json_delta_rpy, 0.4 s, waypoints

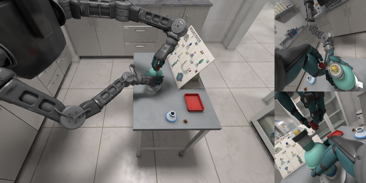R 580 211 117, 31 86 -40, 94 -33 0, 86, tips 15 -5 125, 22 98 127, 4 94 126, -13 92 122. L 590 164 233, 0 -1 -100, 58 82 -1, 29, tips 15 -25 124, 24 -68 125, 6 -69 126, -10 -42 61. Base. Camera 587 -448 748, -12 61 -78, 98 20 0

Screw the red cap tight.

{"right": {"position": {"x": -0.2, "y": -0.2, "z": -0.2}, "rotation": {"roll": -0.3, "pitch": 0.9, "yaw": 0.1}, "grip": 0.75, "thumb": {"thumb_x": -1.2, "thumb_y": 22.3, "thumb_z": 1.9}, "index": {"index_x": 0.3, "index_y": -4.1, "index_z": 1.0}, "middle": {"middle_x": -0.3, "middle_y": -9.6, "middle_z": -0.9}, "ring": {"ring_x": 0.5, "ring_y": -3.4, "ring_z": 0.7}}, "left": {"position": {"x": 0.0, "y": 0.0, "z": 8.0}, "rotation": {"roll": 0.5, "pitch": 0.3, "yaw": 26.7}, "index": {"index_x": 0.2, "index_y": -0.6, "index_z": 0.0}, "middle": {"middle_x": 0.5, "middle_y": 0.4, "middle_z": 0.0}, "ring": {"ring_x": 0.0, "ring_y": 1.1, "ring_z": 4.6}}}
